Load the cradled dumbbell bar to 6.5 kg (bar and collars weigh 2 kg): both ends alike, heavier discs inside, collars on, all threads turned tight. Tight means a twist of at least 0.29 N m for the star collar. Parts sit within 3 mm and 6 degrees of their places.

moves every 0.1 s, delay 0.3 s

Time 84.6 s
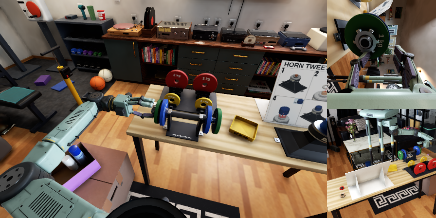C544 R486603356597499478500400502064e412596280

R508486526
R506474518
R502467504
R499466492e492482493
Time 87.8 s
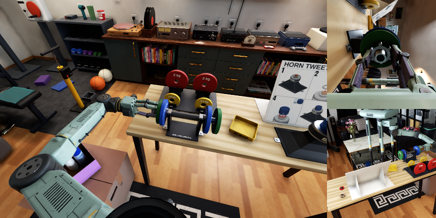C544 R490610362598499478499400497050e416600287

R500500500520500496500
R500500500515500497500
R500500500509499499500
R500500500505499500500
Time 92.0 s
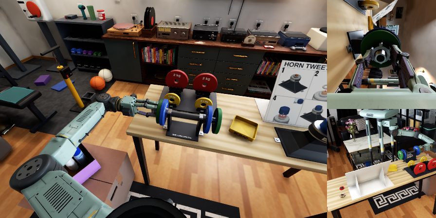C544 R490610363598500478500400498050e416599287

hold
hold
hold
R500500500503500499522
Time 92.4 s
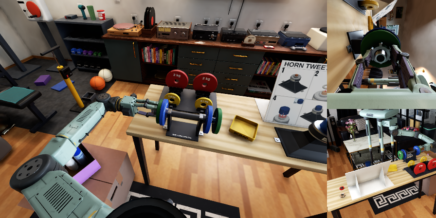C544 R490610363598500478500400499050e416599287

hold
hold
hold
hold
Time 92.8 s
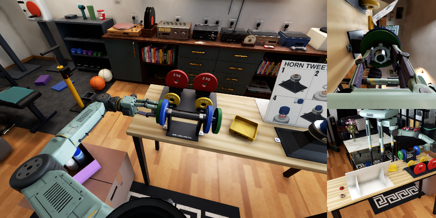C544 R490610363598500478500400500050e416599287

hold
R495500501502500500500
R483500503503501500500
R474497503504502501500
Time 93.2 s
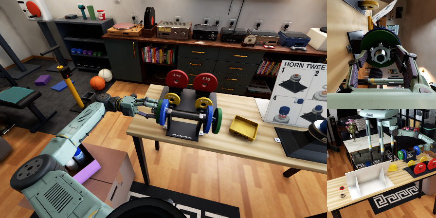C544 R490610363598500478500400498072e416600287

R470488497506504503500
R474478488511507507500
R480469478517511511500
R487466474521515515500
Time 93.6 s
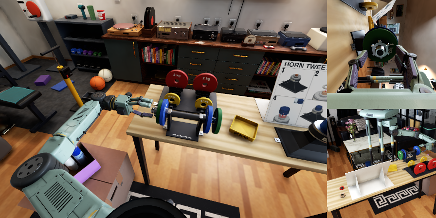C544 R482609363597502476500400493072e417599288

R493471476522516517500e495456499
R498476481523516518500e497457499
R502483487523516517500e501462501
R504486492523516517500
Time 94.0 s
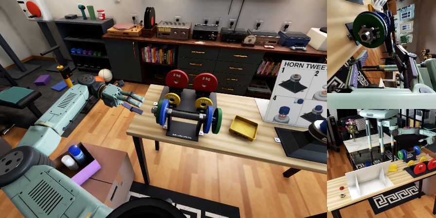C544 R474596355590526464514407467072e414587287

R505490496522516516500
R506490498522517516500
R506490500521518517500
R507490502521518517500e510459501
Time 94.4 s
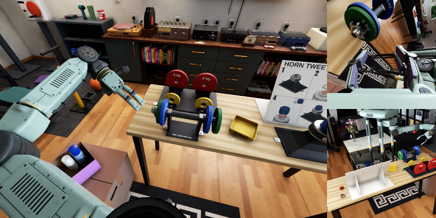C544 R475589350570559460523428434072e413570287

R508490504521518516500e511457498
R509491506521517516500e511465499
R510491511522517515500
R513491515523517515500e509486506
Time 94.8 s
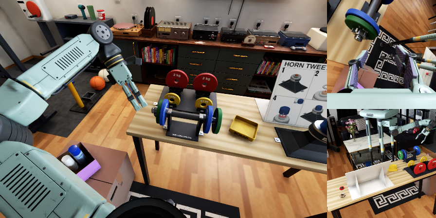C544 R478585350543585468517458411072e417557288

R517491519524515514500
R521491524526513513500
R525492529527511510500e507492506
R530492533529508508500e505504511
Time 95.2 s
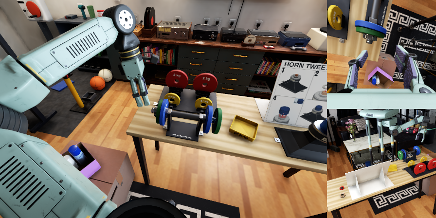C544 R483582355517598491498492400072e421546289

R533493536531503504500e502516515
R535493535531497498500e502514513
R537493531528490491500e503508510
R538494524523485485500e505505510
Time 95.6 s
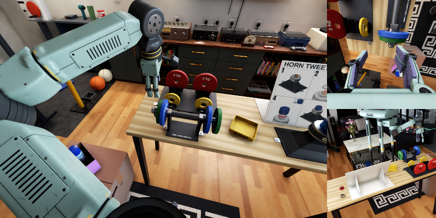C544 R494578367504595529483530406072e424543292

R538496516516482480500e508505513
R537496509510480477500e511505517
R534497504504479476500
R529497501499478476500
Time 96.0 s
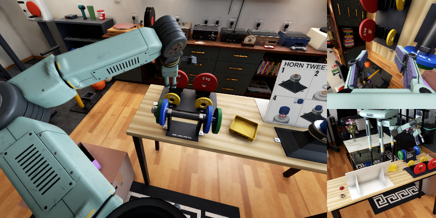C544 R509575379508577563503563422072e426546298

R524497500494478478500
R520497499491478479500
R518497497488478480500
R516498495486478482500
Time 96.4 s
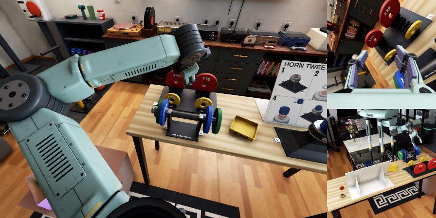C544 R523574381512571569547557433072e432548305

R514497494484480484500
R512497494485482486500
R509497494488486490500
R507498495492491494500
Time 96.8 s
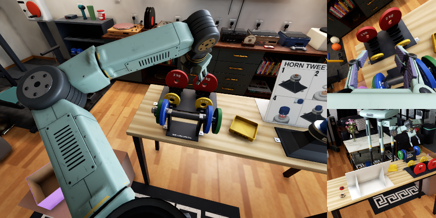C544 R530573379512580559579528445072e440547312

R503499498496496497500
R501499500
hold
hold
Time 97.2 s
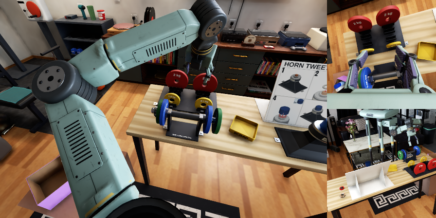C544 R534572377513587548590510457072e445546316

hold
B499498500
B498495500
B496492500
B495490500
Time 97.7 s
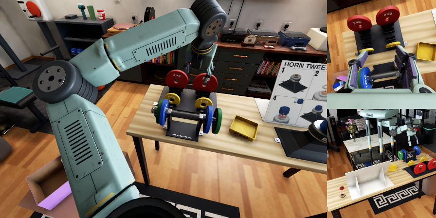C544 R534571377514587548590509458072e446546316

B493487500
B492485500
B491482500
B490479500
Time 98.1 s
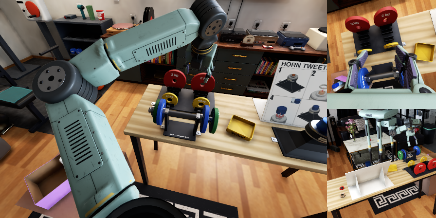C544 R534571377514587548590509457072e446546316

B488477500
B487474500
B486472500
B485470500
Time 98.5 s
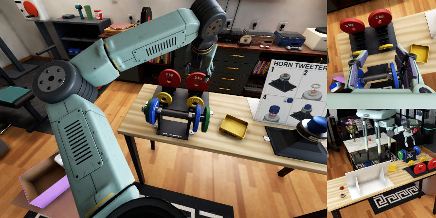C544 R534571377514587548590509457072e444546316

B483468500
B483466500
B482464500
B481462499
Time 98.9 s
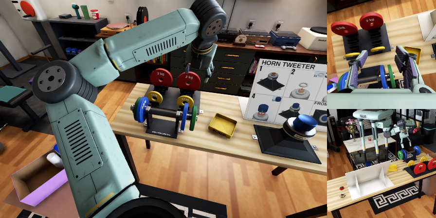C544 R534571377514587548590509457072e444546316

B480460499
B479459500
B479458500
B478457500
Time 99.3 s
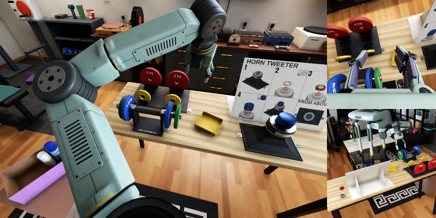C544 R534571377514587548590509457072e443546316

B478456500
B477455500
B477454500
B477454500
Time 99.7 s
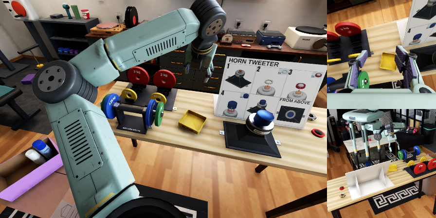C544 R534571377514587548590509457072e443546317

B476453500
B476453499
B476452499
B476452500
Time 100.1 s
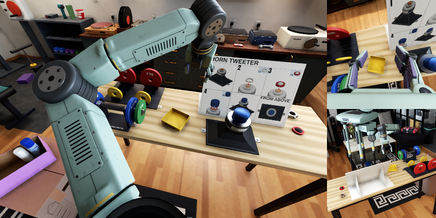C544 R534571377514587548590509457072e443546317

B476453500
B476453500
B477454500
B477455500
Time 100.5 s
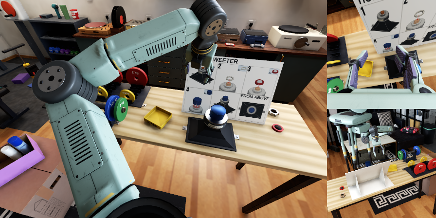C544 R534571377514587548590509457072e443546317

B477456500
B478456500
B479457500
B479458500
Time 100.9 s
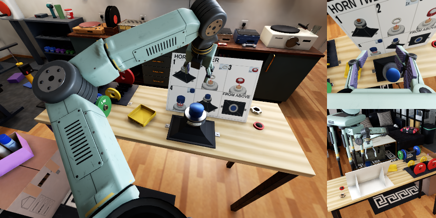C544 R534571377514587548590509457072e446546316

B480460500
B480462499
B481463499
B483466500
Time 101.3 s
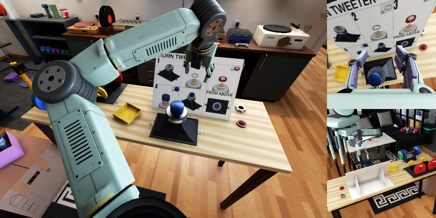C544 R534571377514587548590509457072e443546316

B484467500
B485469500
B486472500
B486474500
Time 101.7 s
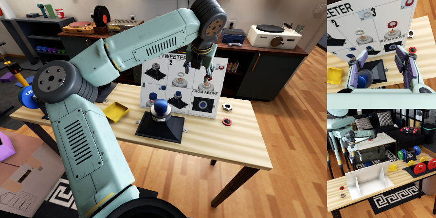C544 R534571377514587548590509457072e446546316

B488477500
B489479500
B491481500
B492484500
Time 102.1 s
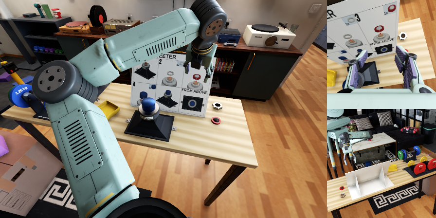C544 R534571377514587548590509457072e444546316

B493487500
B495490500
B496492500
B498495500
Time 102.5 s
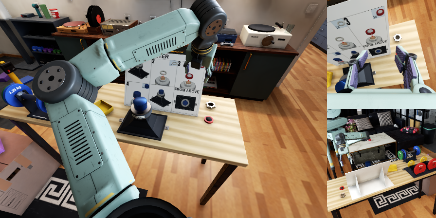C544 R534571377514587548590509457072e445546316

B499497500
hold
hold
hold
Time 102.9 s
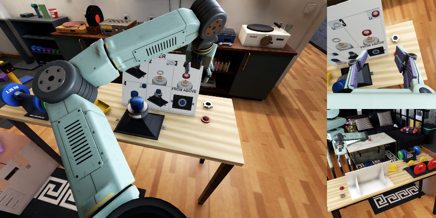C544 R534571377514587548590509457072e445546316

R511509500495499500500
R524519501489498500500
R538529502483496500500
R545535502481494501500
R548538505482492502500
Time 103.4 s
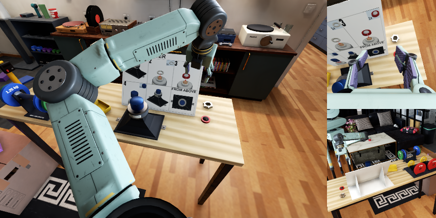C544 R535572377514588546590508458072e447546317

R547540511484490503500
R540543522486488503500
R530543531489487503500
R513541536492487503500
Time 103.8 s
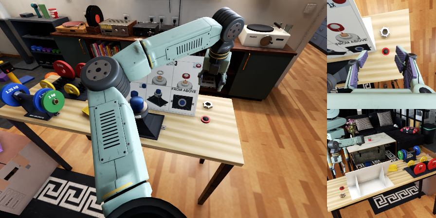C544 R553586378509597523593499464072e467549328

R501538537493487502500
R494529531495489501500
R493519522497492501500
R495509512
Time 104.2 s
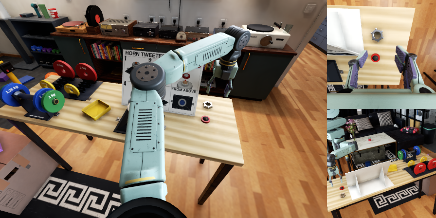C544 R566604389502600505598499482072e492557335

R497503505501498500500
hold
R500499500
hold
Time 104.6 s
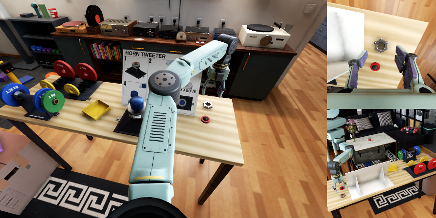C544 R564613398500600499600500493072e501563336

hold
hold
R500510499
R500520497
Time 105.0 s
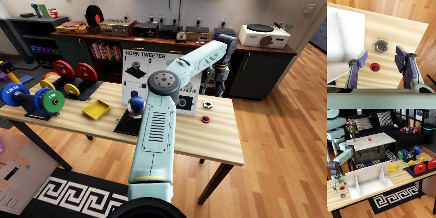C544 R564613399500600500600500494072e500563336

R500527497
R500526497
R501524498
R500521499
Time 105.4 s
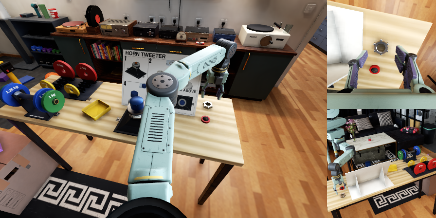C544 R564618398500600500600500494072e499564336

R500518500
R500516500500500500471
R500510500
hold
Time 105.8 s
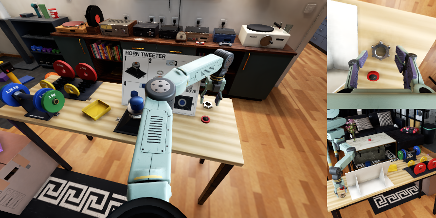C544 R564628398500600500600500494072e497569337

hold
hold
hold
hold
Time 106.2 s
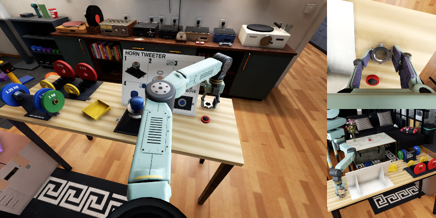C544 R564631398500600500600500494053e497571337

hold
hold
hold
R500485500
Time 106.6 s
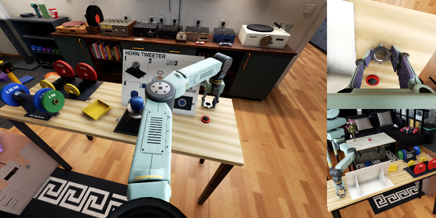C544 R564631397500600500600500494050e497571337

R501470501501501499500
R509455506506509498500
R518448511511517497500
R524443514515523496500
R524441515517525495500
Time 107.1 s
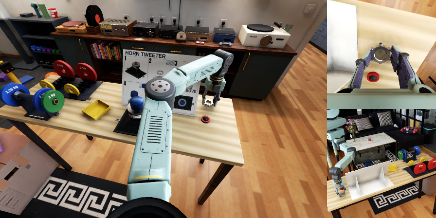C544 R564626398500600501600500494050e497568337

R520439516518526494500
R514437517518525493500
R502438519517524490500e478487497
R490441523516522488500
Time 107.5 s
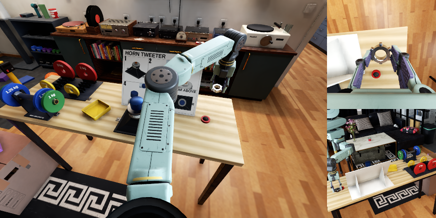C544 R573603403509598518593498464050e499558335

R475449527514517485500
R465456528511513482500
R455464528509509479500
R450470526508505476500
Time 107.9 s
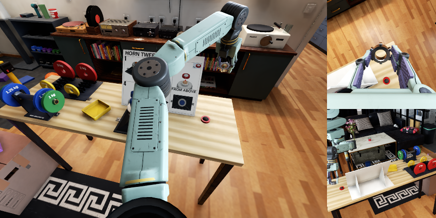C544 R575580410528590534577500437050e491551333

R446474524506501472500
R443475521505499470500
R442478516504496469500
R442479512503494468500
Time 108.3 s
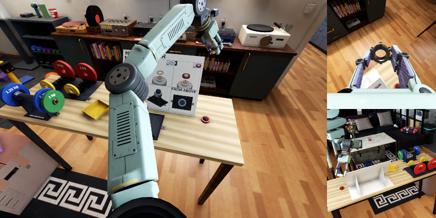C544 R557561423560569540563490423050e472557332

R439480510502492467500
R438482508501491468500
R438484505500490469500
R435485504499489468500
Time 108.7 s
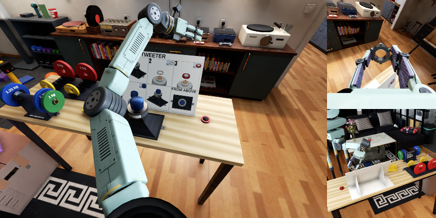C544 R536552429579540546559470425050e454574328

R436488501498490469500e488545481
R434491500498489469500
R436493498497489469500
R438495497496489469500
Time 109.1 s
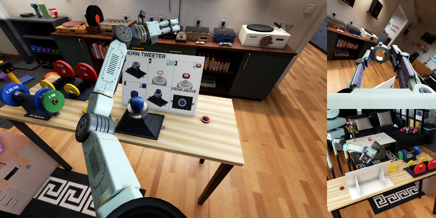C544 R510544432582501558549446432050e444592320

R442497494496490469500
R443499492497490468500
R447501490498492469500
R448504487498492468500
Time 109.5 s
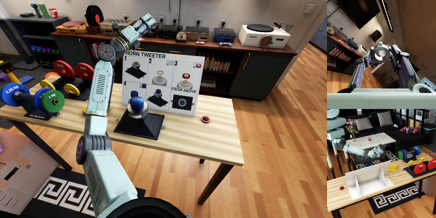C544 R479541432562467572526423442050e440609312

R449508483500492468500
R449513480501492469500
R449522479500491472500
R450530477499489476500
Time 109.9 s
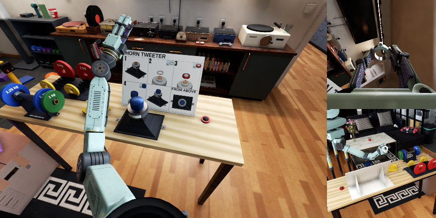C544 R456541428532449580495415448050e438621303

R451537477496486483500
R453541477493484489500
R454541476490481495500e478497462
R455542473487478499500e479494463
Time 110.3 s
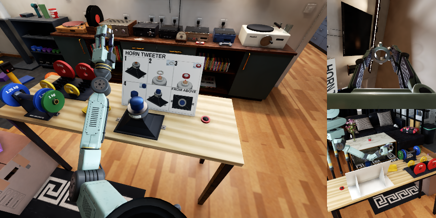C544 R434550419497443582468423445050e434629290

R457539470484476503500e479490464
R460537468482476506500e482489468
R463535468479476508500e483486471
R466535469477477508500e485485477
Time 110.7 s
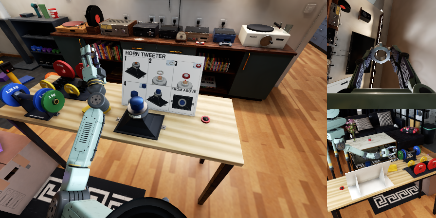C544 R414568408469455584475419447050e425630274

R470534471476478509500e487484483
R473533475475479509500e490485490
R475533477474479509500e491484496
R478531480474480509500e492484502
